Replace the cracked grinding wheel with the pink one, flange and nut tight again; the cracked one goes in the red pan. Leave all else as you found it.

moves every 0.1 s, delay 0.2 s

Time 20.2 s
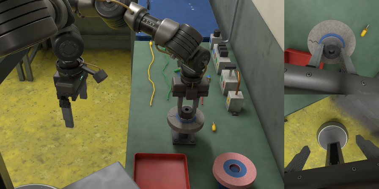C538 R461650419500600500484500401110e458553364 L544680454500600500599500512037e486600478

L500501500500443500500e501499501
L500501500500443500500e500500500
L500501500500442501500e500501498
L500501500500442501500e497504496
L500501500500446500500
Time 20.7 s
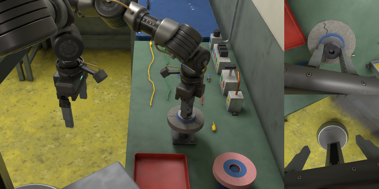C538 R461650419500600500484500401110e458553364 L544680454500600500543500590037e486599478

L500501500500465500500
L500501500500485500500e499503498
hold
hold
hold
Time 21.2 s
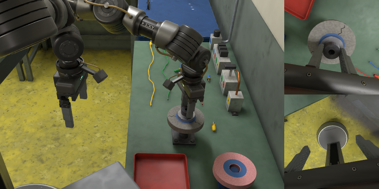C538 R461650419500600500484500401110e458553364 L544680454500600500472500596037e485602475

L500501500500523500510
L500501500500546500509
L500501500500557500500
L501499500500557500500
L499499500500557500500
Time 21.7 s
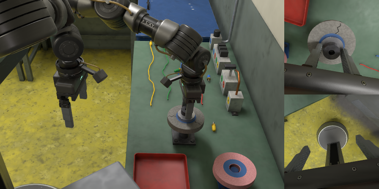C538 R461650419500600500484500401110e457553364 L544680454500600500502500600047e486599478

L499499500500558500500e502491505
L500499500499557500500e501500502
L500500500499557500500e500503501
L500500501500557500500e500501500
L500500500500558500500e499499499
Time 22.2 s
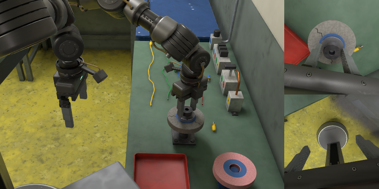C538 R461650419500600500484500401110e457553364 L544680454500600500586500551046e487594481

L500500500500558500500e499499499
L500499500500558500500e499499499
L500500500500558499500e501499502
L500500500500557499500e500499502
L500500500500557500500e500499500
